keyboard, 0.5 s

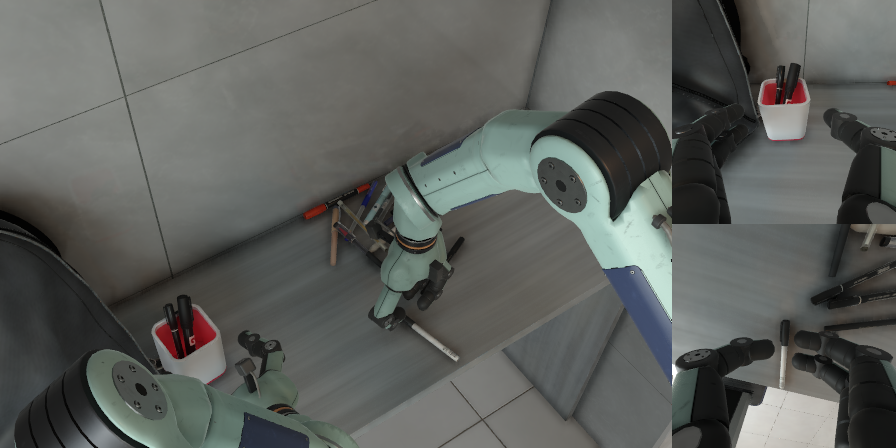R 114 1064 723, 0 100 0, 69 0 72, 21, tips 0 -23 158, 15 21 160, -15 21 160. L -179 1006 586, -57 41 71, 78 0 62, 104, tips 0 64 176, 15 -62 178, -15 -62 178. Camera 1105, 0 76 65, 100 0 0

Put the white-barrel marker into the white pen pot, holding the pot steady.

R> a1 f11 w1
